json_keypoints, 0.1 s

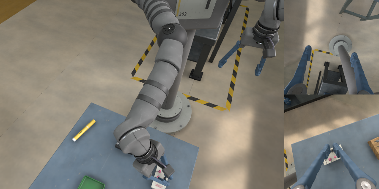R 773 -204 77, 34 43 -84, 78 -62 0, 8. L 416 120 230, 0 0 -100, -37 -93 0, 124. Camera 860 -294 734, -56 4 -83, 7 100 0
{"right": {"points": [732.8, -255.1, 178.1, 762.0, -195.1, 77.4, 784.3, -212.7, 77.4]}, "left": {"points": [416.0, 120.6, 349.9, 389.2, 53.6, 229.9, 442.6, 187.3, 229.8]}}

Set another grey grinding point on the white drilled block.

{"right": {"points": [732.3, -255.1, 175.1, 761.6, -195.1, 74.4, 783.7, -212.6, 74.3]}, "left": {"points": [416.2, 120.6, 349.8, 389.4, 53.6, 229.9, 442.8, 187.4, 229.7]}}
